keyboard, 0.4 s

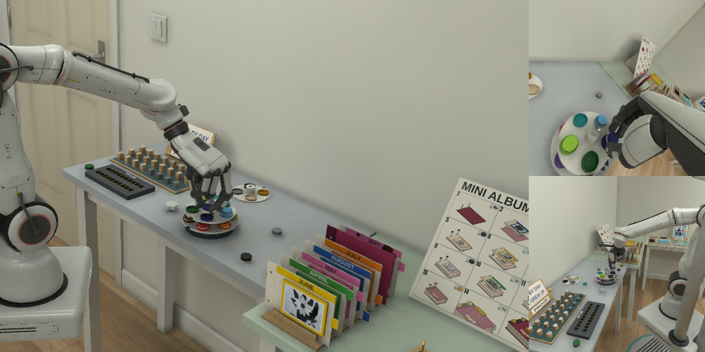R -90 699 1385, 1 100 -1, 94 -1 -34, 20, tips 22 46 177, 34 87 178, 9 87 178, -14 61 80, -31 59 72. Base. Camera 1595, 3 40 91, 100 -8 0

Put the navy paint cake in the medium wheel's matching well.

> f2 x15
